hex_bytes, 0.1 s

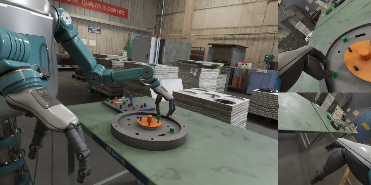R -131 205 288, 0 100 0, 94 0 -34, 96, tips 15 -12 123, 21 106 124, 4 106 125. L 148 279 845, 0 100 -1, -95 0 32, 28, tips 16 -25 124, 24 -68 126, 6 -68 125. Base. Camera 342, 2 21 98, 100 -9 0

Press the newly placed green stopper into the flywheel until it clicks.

8008008008008008000008008008008008008008008008007FE7FC84F800800800B5F800800800800800800800800800800800800
